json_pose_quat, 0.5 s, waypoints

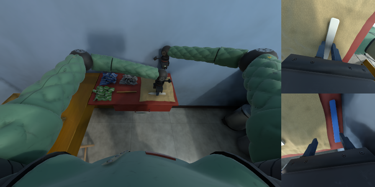R 879 -214 832, 0 0 -100, 100 -1 0, 72. L 653 -150 778, 0 0 -100, -100 1 0, 21. Base. Head 0 52. Camera 142 -4 1433, 61 0 -79, 0 -100 0
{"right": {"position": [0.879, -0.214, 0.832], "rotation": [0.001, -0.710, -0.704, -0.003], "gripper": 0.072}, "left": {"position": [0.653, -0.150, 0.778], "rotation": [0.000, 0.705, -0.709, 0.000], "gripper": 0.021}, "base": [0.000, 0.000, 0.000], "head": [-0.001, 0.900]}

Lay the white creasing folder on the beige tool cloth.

{"right": {"rotation": [0.000, -0.710, -0.704, -0.002]}, "left": {"position": [0.653, -0.150, 0.774], "gripper": 0.012}, "base": [0.000, 0.001, 0.001], "head": [0.001, 0.899]}
